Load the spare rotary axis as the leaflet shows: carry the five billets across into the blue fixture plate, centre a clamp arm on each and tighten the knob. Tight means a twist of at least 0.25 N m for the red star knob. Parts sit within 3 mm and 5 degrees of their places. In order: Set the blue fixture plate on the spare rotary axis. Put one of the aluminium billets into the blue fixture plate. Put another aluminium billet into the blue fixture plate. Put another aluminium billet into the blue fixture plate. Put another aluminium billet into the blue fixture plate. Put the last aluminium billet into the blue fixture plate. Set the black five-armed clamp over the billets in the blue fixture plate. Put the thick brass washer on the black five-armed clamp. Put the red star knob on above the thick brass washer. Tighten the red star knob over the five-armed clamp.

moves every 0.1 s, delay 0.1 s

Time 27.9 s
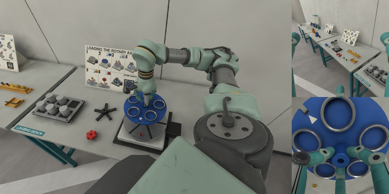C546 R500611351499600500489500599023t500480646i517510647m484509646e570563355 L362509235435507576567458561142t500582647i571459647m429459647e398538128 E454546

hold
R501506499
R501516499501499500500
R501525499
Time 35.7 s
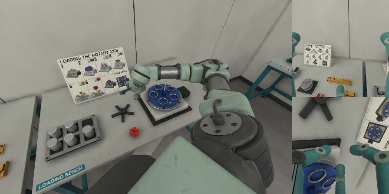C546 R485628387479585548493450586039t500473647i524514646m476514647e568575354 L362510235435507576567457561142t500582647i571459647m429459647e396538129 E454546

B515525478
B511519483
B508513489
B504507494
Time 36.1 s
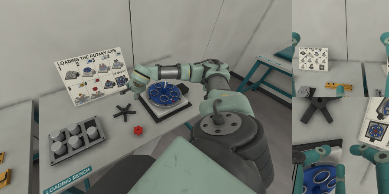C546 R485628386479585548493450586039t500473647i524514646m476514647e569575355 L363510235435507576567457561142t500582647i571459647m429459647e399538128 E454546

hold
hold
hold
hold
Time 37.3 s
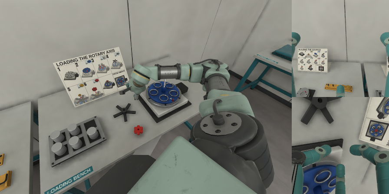C546 R484628386479585548493450586039t500473647i524514646m476514647e567575354 L362509235435507576567457561142t500582647i571459647m429459647e397538128 E454546

R491500489500495499500t500496500i503502500m497502500
R480501478500490497500t500487500i511506500m489506500e484500506
R466503464499484496500t500486500i512507500m488507500e470498510
R457503455499479495500e460497512
R450505448500476494500e453497513
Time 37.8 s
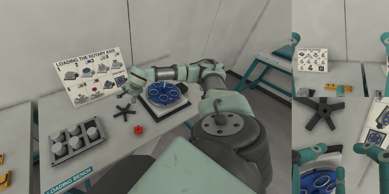C546 R478629380476586545484451585058t500462647i532518647m468518647e562575356 L362509235435507576567458561142t500582647i571459647m429459647e397538128 E454546

R448505446500474494500e448499511
R448505445501474495500e444503507
R448504445501474496500e445505504
R448505445501474497500e442506500
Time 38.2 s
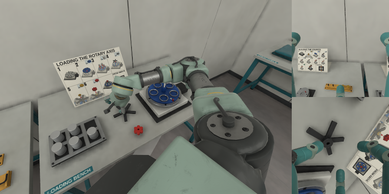C546 R460631362470588537455453576067t500458647i536521646m464521647e545574360 L362509235435507576567457561142t500582647i571459647m429459647e398538128 E454546

R449505446502474497500
R454505451502476498500
R460505457502479498500
R471508468501485499500
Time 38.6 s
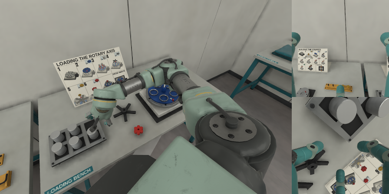C546 R442633342463588529432453557068t500458647i536521646m464521647e525576359 L362509235435507576567457561142t500582647i571459647m429459647e398538128 E454546

R481511479501490500500
R492509490
R498505496
hold
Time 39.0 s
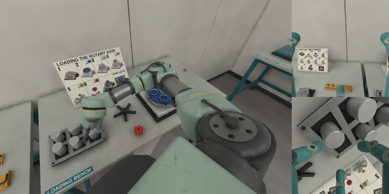C546 R433637333460588525424453546068t500458647i536521646m464521647e516578357 L362509235435507576567457561142t500582647i571459647m429459647e398538129 E454546

hold
hold
hold
hold
R502499501
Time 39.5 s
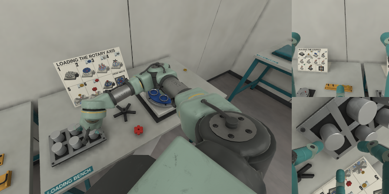C546 R433638333460588524424453546068t500458647i536521646m464521647e516579357 L362509235435507576567457561142t500582647i571459647m429459647e398538128 E454546

hold
hold
hold
R501509498t500504500i497498500m504498500e496497500
R500518496500499500500t500505500i496498500m505497500e492496499
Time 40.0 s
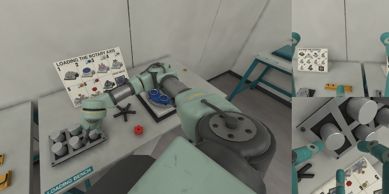C546 R433638333460588524424453546068t500458647i536521646m464521647e516579357 L362509235435507576567457561142t500582647i571459647m429459647e398538128 E454546

R500524496t500505500i496498500e491496499
R500524497t500505500i496498500m505497500e492497499
R501523499t500505500i496497500m505497500e492497499
R501520500t500505500i496497500m505497500e492496499
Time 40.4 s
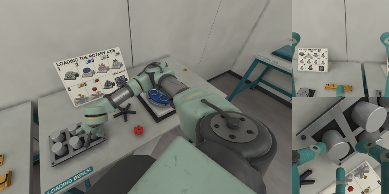C546 R433646332460588524424453545055t500465647i532519647m470517647e513577356 L362509235435507576567457561142t500582647i571459647m429459647e398538128 E454546

R502513500t500505500i496497500m505497500e494497499
Rt500505500i496498500m505497500
R502501500t500502500i496498500m505497500
Rt500504499i495497499m506496498
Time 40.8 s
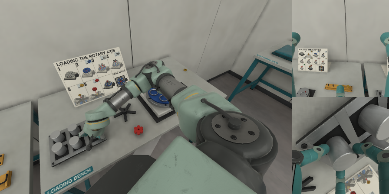C546 R433651332460588524424453545046t500470647i529516647m474515647e511577356 L362509235435507576567457561142t500582647i571459647m429459647e398538128 E454546

Rt500510496i487493495m514492494
Rt500516494i480488491m521488489
Rt500516494i479488490m522488489
R501497500
R501489500i479489491
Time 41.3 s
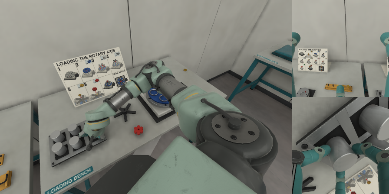C546 R433651332460588524424453545042t500472646i527515646m476514647e511576356 L362510235435507576567457561142t500582647i571459647m429459647e398538128 E454546

R501479500
R501470500
R501466500
R501468499
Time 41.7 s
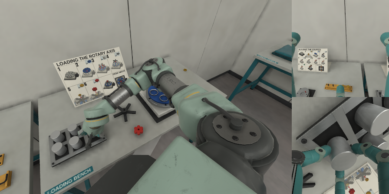C546 R433646332460588524424453545041t500473646i527514646m476513646e512573357 L362510235435507576567457561142t500582647i571459647m429459647e398538128 E454546

R501473499
R501482499t500513495i478490491m521491490
hold
hold
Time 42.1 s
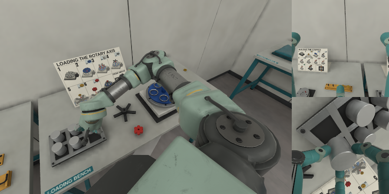C546 R433637332460588524424453545041t500473646i527514646m476513646e511567358 L362510235435507576567457561142t500582647i571459647m429459647e398538128 E454546

hold
R511497509498504499500
R522496520497508499500m522492491
R536495534496513498500
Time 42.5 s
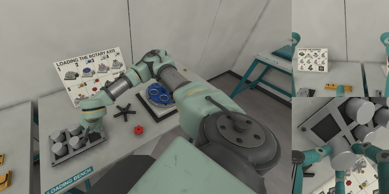C546 R436636335462589524425455549041t500473646i527515646m476513646e515566359 L362510235435507576567457561142t500582647i571459647m429459647e398538128 E454546

R545494543495516498500
R552494549494519498500
R554493551494521498500
R555493552495521498500
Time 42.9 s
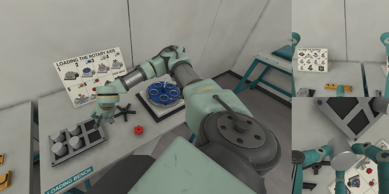C546 R452635351469592525437460567041t500473646i527515646m476513646e533563362 L362509235435507576567458561142t500582647i571459647m429459647e398538128 E454546

R554493552496521497500i477491491m522493490
R555493552496521497500
R555493551497522497500
R555493551497522498500
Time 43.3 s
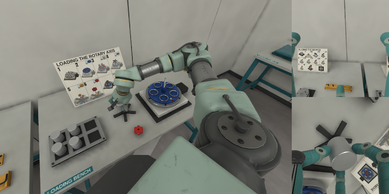C546 R471633370479594527455466583041t500474646i527515646m476514646e551560361 L362509235435507576567457561142t500582647i571459647m429459647e398538128 E454546

R554493551498522498500
R554493552498521498500
R554493552499521498500
R555493552500522498500
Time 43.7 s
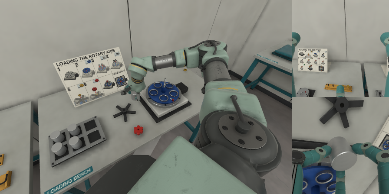C546 R490631388489595529477470593041t500474646i527515646m476514646e564558358 L362509235435507576567458561142t500582647i571459647m429459647e397538128 E454546

R554493551501522498500
R554493551501522498500
R552494550501521498500
R548496545501519499500
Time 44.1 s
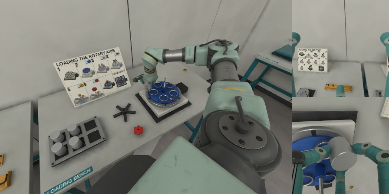C546 R506630405498595530499469595041t500474646i527515646m476514646e569557356 L362509235435507576567458561142t500582647i571459647m429459647e397538128 E454546

R542500539502516499500
R530506527502512499500t500512495i477492490m522493490
R519511516502507499500
R508510506
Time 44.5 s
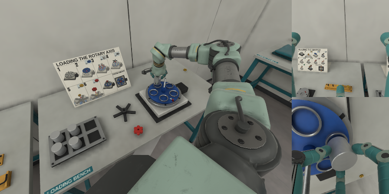C546 R520631418505595531517468593040t500474645i527516646m476514646e570557356 L362509235435507576567458561142t500582647i571459647m429459647e397538128 E454546

R503504501501501500500
hold
hold
Rt500510496m523493490
hold
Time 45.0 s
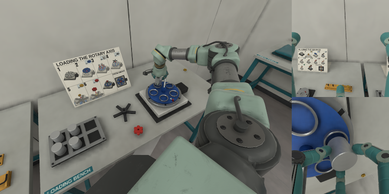C546 R521633419505595532518468593041t500474645i527516646m476514646e570558356 L362509235435507576567458561142t500582647i571459647m429459647e397538128 E454546

hold
R499498498
hold
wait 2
R500498498501500499500
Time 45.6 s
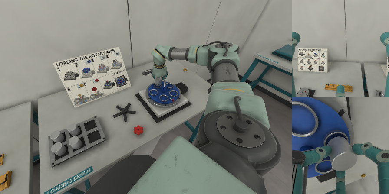C546 R521633419505595532518468593041t500474645i527516646m476514646e570558356 L362509235435507576567458561142t500582647i571459647m429459647e397538128 E454546

R499499497502500499500
hold
R499500498
R500502499
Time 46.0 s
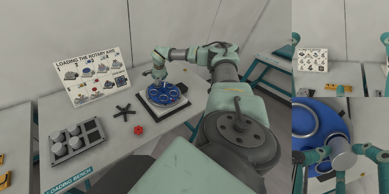C546 R521634419506594533518466592041t500474645i527516646m476514646e570559356 L362509235435507576567458561142t500582647i571459647m429459647e397538128 E454546

R500505499
R500507498
R500507498
Rt500509497i476492490m524494490
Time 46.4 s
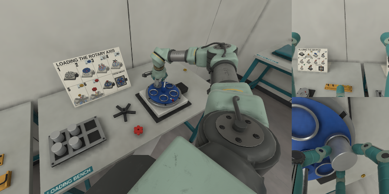C546 R520636419506594533518466592041t500474645i527516646m476514646e569559356 L362509235435507576567458561142t500582647i571459647m429459647e397538128 E454546

R501501499
hold
hold
R500499499t500507498i482493493m517494493
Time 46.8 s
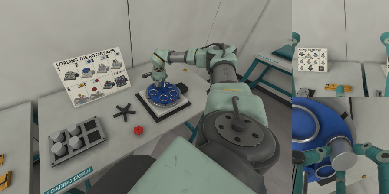C546 R521637419506594533518466592041t500474646i527516646m476515646e569560356 L362509235435507576567458561142t500582647i571459647m429459647e397538128 E454546

Rt500502499i494498498m506498498
R500498499t500499500i501500500m499500500
Rt500498500i502501500m499501500
R500498499500499499500t500497500i502501500m498502500
